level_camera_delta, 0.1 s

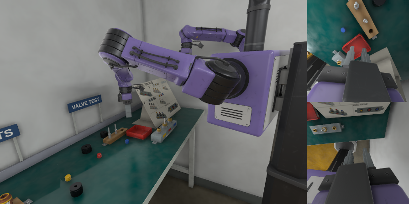R 208 71 993, 0 100 0, 41 0 91, 31. L -151 285 784, 1 100 0, -23 0 97, 24. Base. Camera 419, -1 27 96, 100 5 0

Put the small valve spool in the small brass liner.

R500500500 L442502494500500501500 B500500500
